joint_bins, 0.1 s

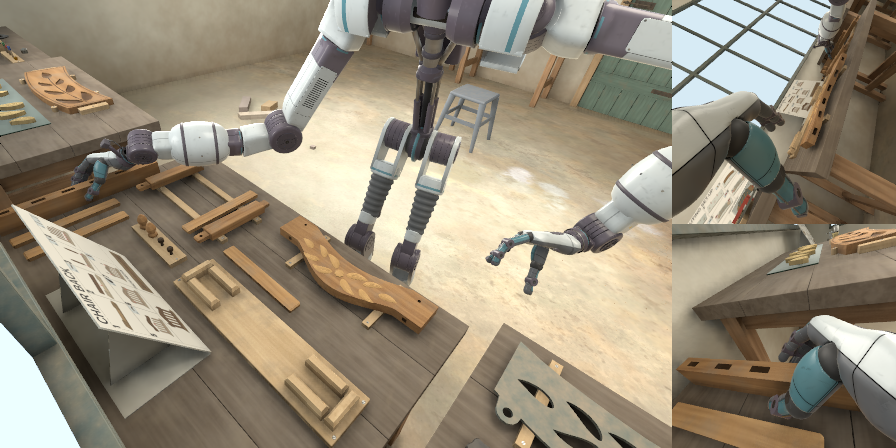R joints 29 22 37 72 -13 -42 89, 625 -853 743, 69 -16 -70, -23 -97 0, 60, tips 22 18 153, 34 98 155, 9 98 154. L joints 48 94 -109 115 53 58 -41, 299 411 807, 73 -24 -64, -26 78 -58, 119, tips 21 14 152, 33 -129 154, 9 -130 154. Torso joints 509. Base. Camera 1083 277 1465, -69 -33 -65, -49 87 7

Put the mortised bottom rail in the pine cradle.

128 128 128 128 128 128 128 113 128 130 128 128 126 128 128 126 128 128 128 128 128 128 128 128 255 128 128 128 128 128 128 128 128 128 128 128 128 128
